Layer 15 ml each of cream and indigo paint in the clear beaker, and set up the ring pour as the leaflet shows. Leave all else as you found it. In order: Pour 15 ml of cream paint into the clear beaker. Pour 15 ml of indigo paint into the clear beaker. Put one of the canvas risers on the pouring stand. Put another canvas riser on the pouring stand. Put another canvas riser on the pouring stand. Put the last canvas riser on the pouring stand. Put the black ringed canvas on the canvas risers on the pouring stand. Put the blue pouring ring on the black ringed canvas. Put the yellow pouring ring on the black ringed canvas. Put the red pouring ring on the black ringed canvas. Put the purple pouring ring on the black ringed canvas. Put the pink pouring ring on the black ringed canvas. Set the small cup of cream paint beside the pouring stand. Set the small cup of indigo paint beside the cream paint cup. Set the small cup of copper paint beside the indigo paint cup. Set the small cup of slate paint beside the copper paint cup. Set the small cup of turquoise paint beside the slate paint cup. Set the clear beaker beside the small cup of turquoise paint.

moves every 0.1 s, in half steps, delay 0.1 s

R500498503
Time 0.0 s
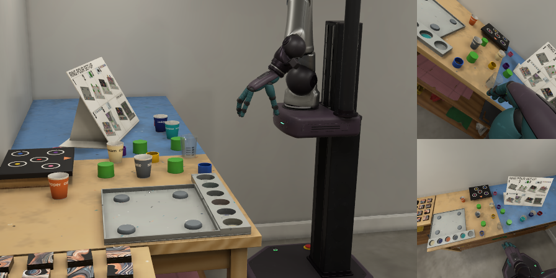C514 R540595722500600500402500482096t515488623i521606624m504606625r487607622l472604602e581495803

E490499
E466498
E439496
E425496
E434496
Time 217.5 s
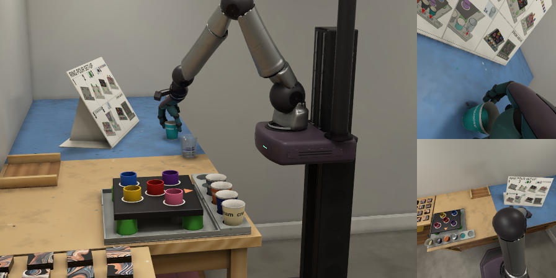C514 R466621781519597517434500575065t515507625i524586626m506587625r490540566l479539560e520508709

Rt500504500i500496500m500495500
Rt500504500i500495500m500495500
Rt500504500m500495500
Rt500504500i500495500m500495500
Rt500504500i500495500m500495500
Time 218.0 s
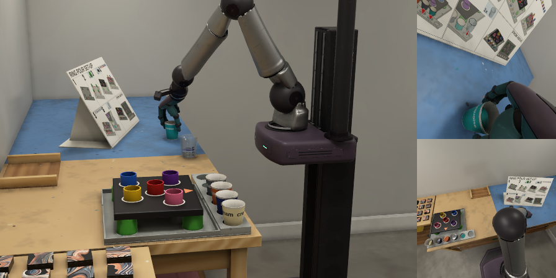C514 R466621781519597517434500575051t515513625i524579626m506579625r490540566l479539560e520508709

Rt500504500i500494500m500495500
Rt500504500i500494500m500495500
Rt500502500i500499500m500499500
Rt501507499i500498499m500499499r500500498l500500498
Rt501508499m500498499r500500497
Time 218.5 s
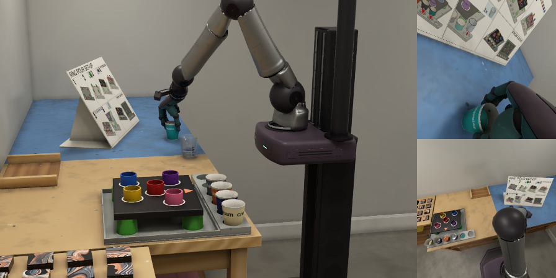C514 R466621782519597517434500575043t515515625i524574626m506573626r490540566l479539560e520508709

R503496499t501509499i499495499m500496499r500500497l501500497
R500476492r500500497
R501454477498498499500t500507499r500500497l501501498
R502436446498496499500r500500497l500500498
R504428413498490499500r500500497l500500498
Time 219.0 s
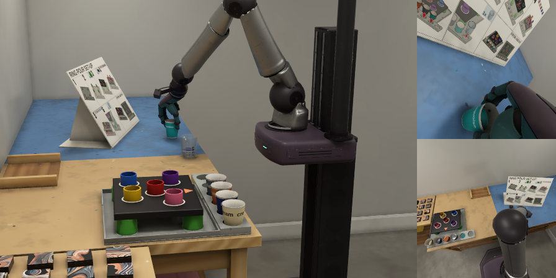C514 R466618780519597517434500575041t515517624i523574625m506573625r490540562l479539556e524506709

R505432382501488498500
R507438364501486498500r500501498l500501498
R508448352501484498500e597472511
R510454348500484500500e583478524
R510462346500484500500r499501499l500501499
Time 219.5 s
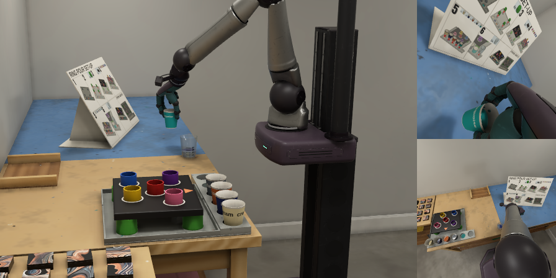C514 R466604755518597519428500569040t515518624i523573625m506573625r490541558l479540553e546498708

R513466345500484500500
R518472342498484499500
R524476342498484499500
R530484344498486499500
R534488343498486499500
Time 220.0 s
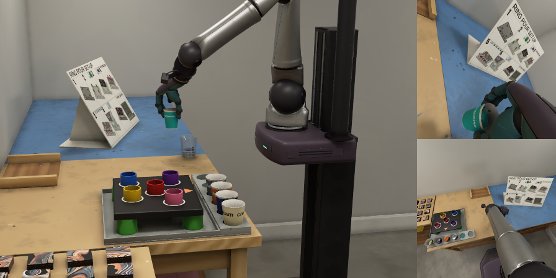C514 R469597725515597521421500561040t515518624i523573625m506573625r490541557l478541552e557496712

R542496345499486497500
R547500347499484497500
R553508351500484500500
R558512353500484500500
R563518356500484500500
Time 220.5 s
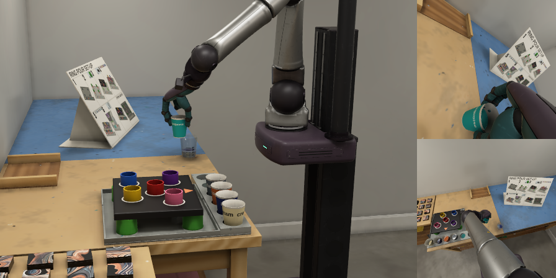C514 R478595687513597523414500550040t515518624i523573625m506573625r490541557l478541552e559497706

R565522357498484499500
R567526359498484499500e518528430
R568530362498484499500e521532425
R563532371498486499500
R556534388498488499500
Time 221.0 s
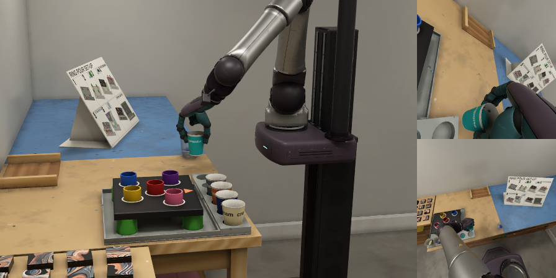C514 R492601656510597524408500539040t515518624i523573625m506573625r490541557l478541552e562502691

R541534416498490499500
R530534444
R515522473498496499500
hold
R502502501
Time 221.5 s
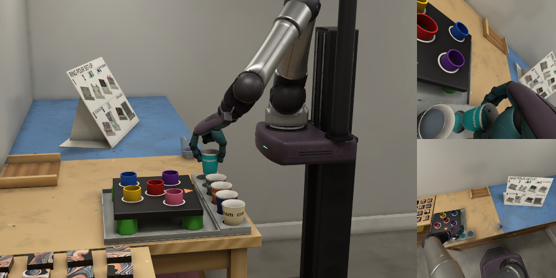C514 R500608638509597524406500533040t515518624i523573625m506573625r490541557l478541552e565508680

R501500503
hold
R501500503
R502510501
R502524501502500501500
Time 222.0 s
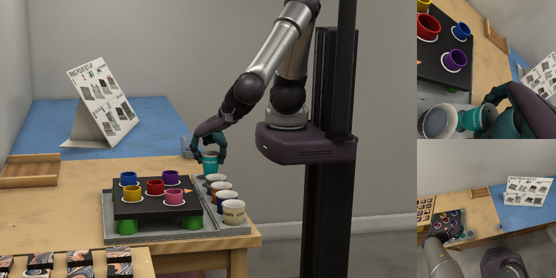C514 R501608637509597524406500533040t515518624i523573625m506573625r490541557l478541552e565508680

R502536501504500501500
R502538501
R501536503502500501500
R501532503
R501528503
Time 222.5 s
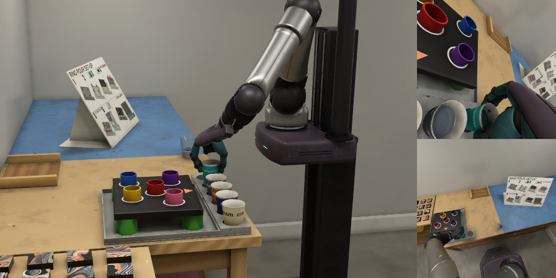C514 R501615637508596526406499533040t515518624i523573625m506573625r490541557l478541552e565512676

R499520502
R499510502
hold
R501500503
hold
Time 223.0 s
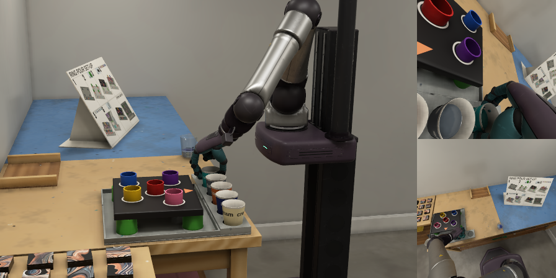C514 R501620637508596526406499533040t515518624i523573625m506573625r490541557l478541552e564513673

hold
Rt500503500i500498500m500498500
R501496503t499500500i500499500m500499500
Rt500498500i500502500m500502500
Rt500496500i500505500m500505500
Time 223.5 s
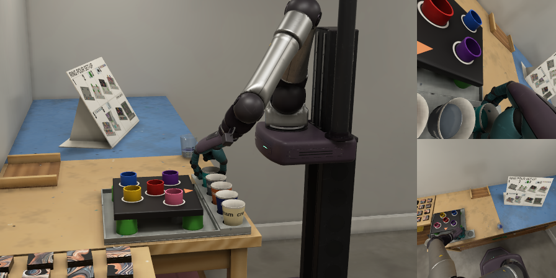C514 R501620637508596526406499533041t515517624i523573625m506573625r490541557l478541552e564513673

Rt500490500i500512500m500513500r500500502l500500502
R501494503t500479500i500522500m500522500r500498503l500499504
R502472507t500481500i500520500m500521500r500499506
R505448518500502500500l501498505
R512432550497510503500r500501503l501499503
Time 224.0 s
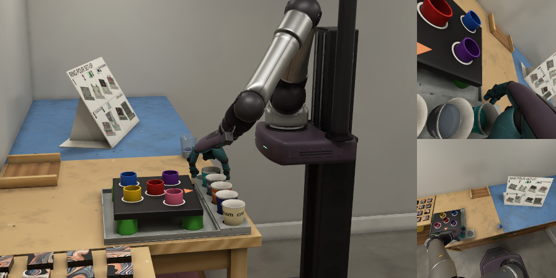C514 R501618638508596526406499533083t515497625i524596626m506595626r490540561l478540555e565513674

R518436583492516504500r500500502l501499503
R514454624489522507500r500500502
R502472647487524507500t500501500l500500501
R485486663489526507500
R472492665489528507500
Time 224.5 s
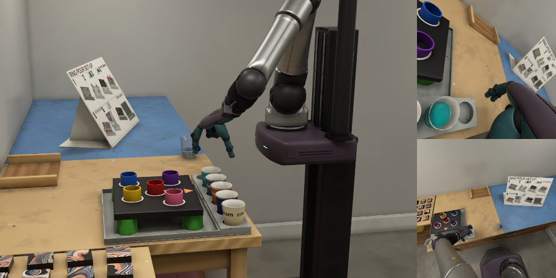C514 R503607656507598519410498543091t515494625i524599626m506600625r490540566l479539560e567502693

R460494663489528507500
R454494662489528509500
R450494660489526509500
R448494660489526509500
R449496656489526507500
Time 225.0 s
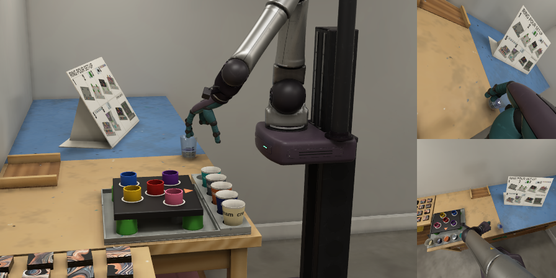C514 R494605691505599509421498561090t515494625i524599626m506600625r490540566l478539560e564495716

R450496648489526507500
R460496624492522506500
R468496595494516506500
R481496555
R490498526
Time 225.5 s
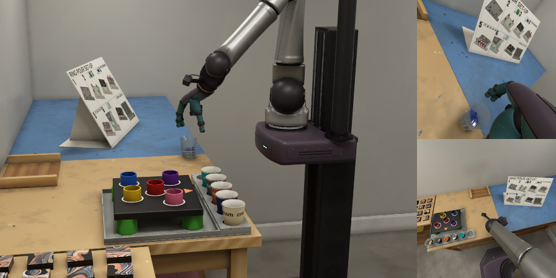C514 R484605720501600500433501574090t515494625i524599626m506600625r490540566l478539560e564494730

R498498508
hold
hold
R502520501500502500500t500505500i500495500m500494500
R500540500t500503500i500499500m500499500
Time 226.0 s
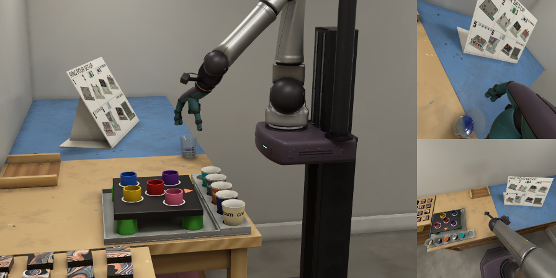C514 R483605723500600500434500575090t515494625i524599626m506600625r490540566l478539560e564494730

R500558500t500507501i500497500m500497500r500500499l500500499e477508392
R500562500t500504500i500496500m500495500r500500501l501500500
R502554501499500502500i500496500m500495500r500500501
R501540503i500496500m500495500
R501524503t500502500i500496500m500496500
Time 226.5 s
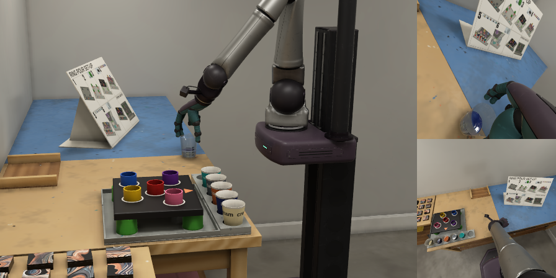C514 R483616723500600501434500575076t515502625i523593626m506593625r490540566l479539560e559496711

Rt500504500i500498500m500498500r500500499
Rt500511500i500496500m500495499r500500497l500500498
Rt500501500i500499500m500498500r501500500l499500500
Rt500506500i500495500m500496500r500500499l500500499
Rt500502500m500495501r500500501l500500501
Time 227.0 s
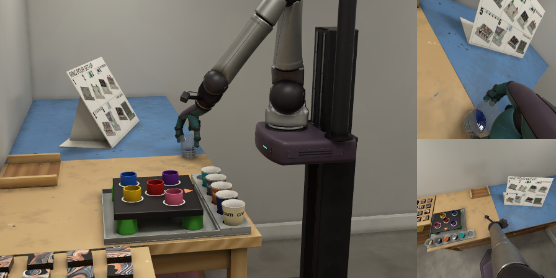C514 R483619723500600500434500575063t515509625i523588626m506587625r490540565l479539559e558497706

Rt500502500i500496500m500495500
Rt500502500i500496500m500495500r500500501
Rt500503500i500496500m500495500
Ri500495500m500495500
Rt500503500i500495500m500495500
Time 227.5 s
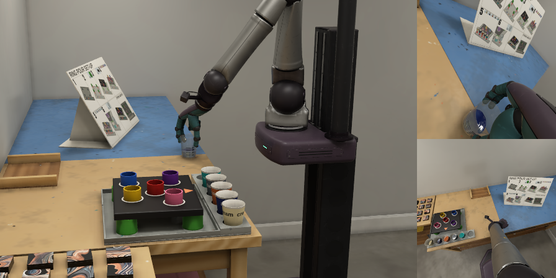C514 R483619723500600500434500575054t515512625i523582626m506580625r490540566l478539560e558497706

Rt500498500i500495500m501500500
Ri500495500m500501500
Rt500503499i500499499m500498499
Rt501512498i500497499m500494498r500500498l500500498
Rt501519498i500494499m500491498r500500497l501500497
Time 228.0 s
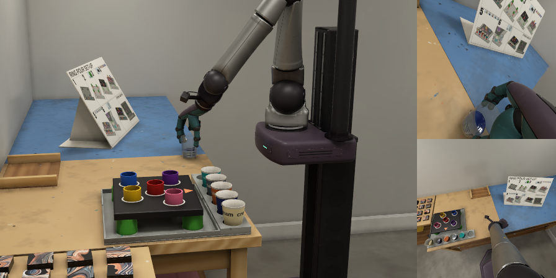C514 R483619723500600500434500575051t515511625i523576626m506578625r490540566l478539560e558497706

Rt501518498i499492499m500491498r500500497
R501494503t501518498i499490499m500490498r500500497l501501497
R503474497r500500497
R504452487r500500497l500500498
R510436455498494499500r500500497l500500498
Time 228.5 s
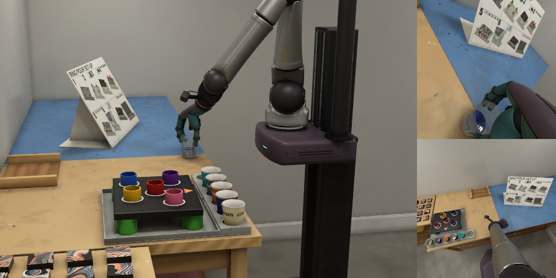C514 R483618723500600500434500576047t515514624i524576625m506576625r490540561l479540555e558497708

R519436420498490499500
R526450382500486500500t501518497r500501498l500501498
R529466358500484500500
R533478345501482498500
R535484339499482497500r499501498l500501499
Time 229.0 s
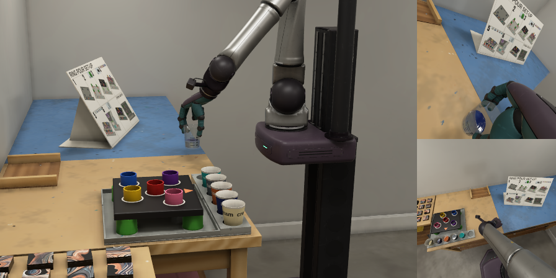C514 R487606704499600500429499571046t515514624i524576625m506576625r490541558l479541552e563494722

R535486339499482497500
R535488341498484499500
R531494353500484500500r500502499e517520413
R528502368500486500500e517524417
R521514404498488499500e514522429
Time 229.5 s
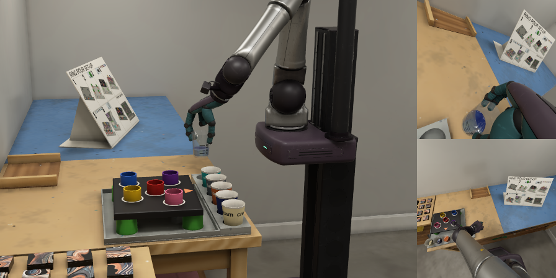C514 R493603673500600500422500562046t515514624i524576625m506576625r490542556l478542551e565497706

R513524437498492499500e508520448
R507520471e504512468
R504512489498498499500
hold
hold
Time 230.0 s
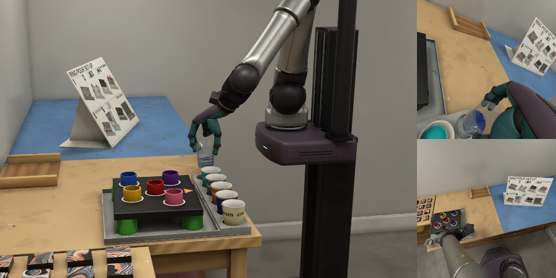C514 R497606655500600500418500557046t515514624i524576625m506576625r490543556l478542551e567501695

hold
hold
hold
R499510502
R499524502502500501500
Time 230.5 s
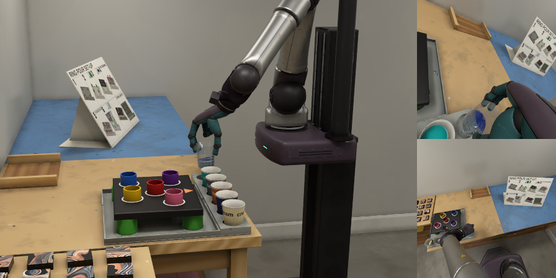C514 R497607655500600500417500556046t515514624i524576625m506576625r490543556l478542551e567501695

R499536502504500501500
R499540502506500502500
R501536503
R501532503
R501526503
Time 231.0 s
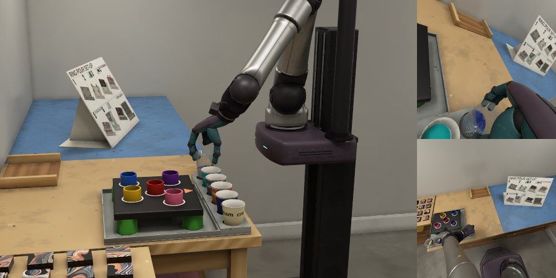C514 R497614655500600502417498556046t515514624i524576625m506576625r490543556l478542551e567504689

R501520503
hold
hold
hold
Rt500513498i499494499m500493498
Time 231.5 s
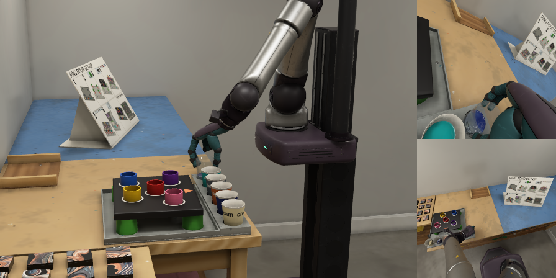C514 R497618655499600503417498556046t515514624i524576625m506576625r490543556l478542551e567505686

Rt500505500i500498500m500498500
Rt500499500i500501500m500501500
Rt500497500i500503500m500503500
R499496502t500496500i500505500m500505500
R499492502t500485500i500518500m500518500r500498504l500499502
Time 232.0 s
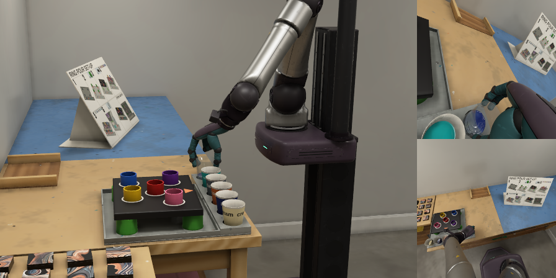C514 R497618655499600503417498556050t515512625i524577626m506577625r490543556l478542551e567505686

R501474503t500482500i500519500m500521500l501498505
R503448505t500487500i500515500m500515500r500498507l500499504
R509412511r500500504
R517386520r500500504l500500502
R532374533r500500502
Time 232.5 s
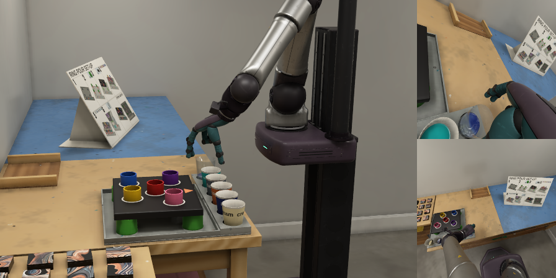C514 R497610656499600502417498556091t515493625i524600626m507599626r490541562l478540556e567502692

R539376543r500500502
R540394546r500500502l500500502
R532416539
R519450525r500499501
R509476511l501499501
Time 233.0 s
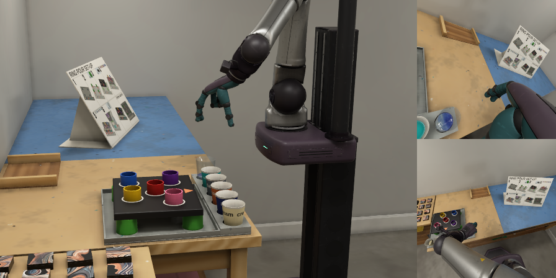C514 R504585663499600502417498556091t515494625i524600626m507599626r490541566l478540559e566495720

hold
hold
hold
hold
hold
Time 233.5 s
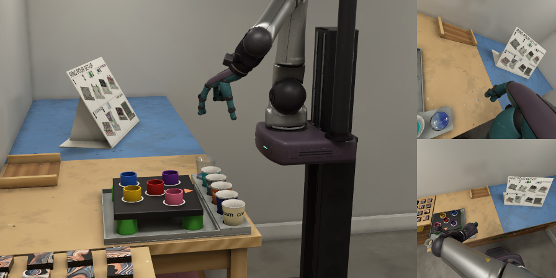C514 R505582664499600502417498556091t515494625i524600626m507599626r490540566l479539560e565494723

hold
hold
hold
hold
hold
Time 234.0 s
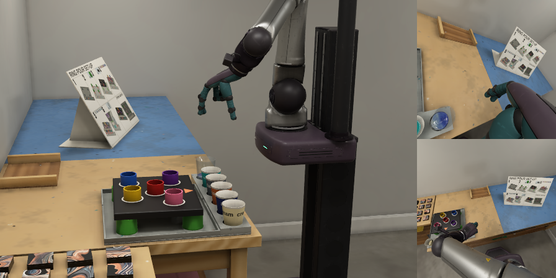C514 R505582664499600503417498556091t515494625i524600626m507599626r490540566l479539560e565494723

hold
hold
hold
hold
hold
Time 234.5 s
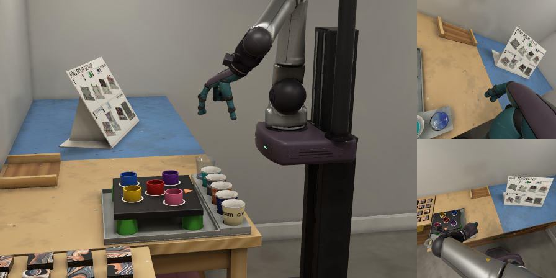C514 R505582664499600503417498556091t515494625i524600626m507599626r490540566l479539560e565494723

hold
hold
hold
hold
hold
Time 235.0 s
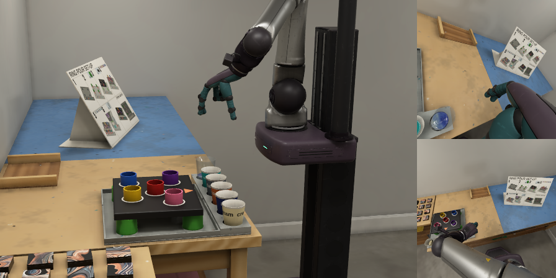C514 R505582664499600503417498556091t515494625i524600626m507599626r490540566l479539560e565494723

done
